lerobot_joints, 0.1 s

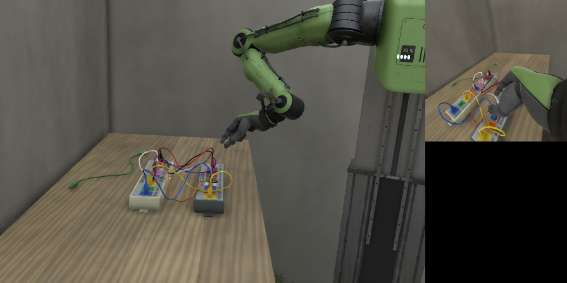R joints -65 66 141 -114 -152, 124 -475 198, 42 -54 -73, -78 -62 1, 15, tips 16 26 125, 15 68 126, 7 44 74, -10 40 66. Torso joints 859. Base. Camera 1277 -26 543, -89 -38 -27, -40 91 4
{"j1.pos": -64.6, "j2.pos": 65.5, "j3.pos": 141.0, "j4.pos": -113.6, "j5.pos": -151.5, "grip.pos": 16, "thumb_x.pos": 15.6, "thumb_y.pos": 25.9, "thumb_z.pos": 124.6, "index_x.pos": 15.1, "index_y.pos": 68.0, "index_z.pos": 125.7, "middle_x.pos": 6.6, "middle_y.pos": 43.7, "middle_z.pos": 73.9, "ring_x.pos": -9.9, "ring_y.pos": 40.4, "ring_z.pos": 66.2, "t1.pos": 858.6, "forward.pos": 0.0, "left.pos": 0.0, "turn_left.pos": 0.0}

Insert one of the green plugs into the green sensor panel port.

{"j1.pos": -64.5, "j2.pos": 65.8, "j3.pos": 140.5, "j4.pos": -113.6, "j5.pos": -149.5, "grip.pos": 16, "thumb_x.pos": 15.4, "thumb_y.pos": 26.0, "thumb_z.pos": 124.6, "index_x.pos": 15.0, "index_y.pos": 68.0, "index_z.pos": 125.5, "middle_x.pos": 6.5, "middle_y.pos": 43.6, "middle_z.pos": 73.3, "ring_x.pos": -9.9, "ring_y.pos": 40.4, "ring_z.pos": 66.0, "t1.pos": 858.6, "forward.pos": 0.1, "left.pos": 0.0, "turn_left.pos": 0.0}
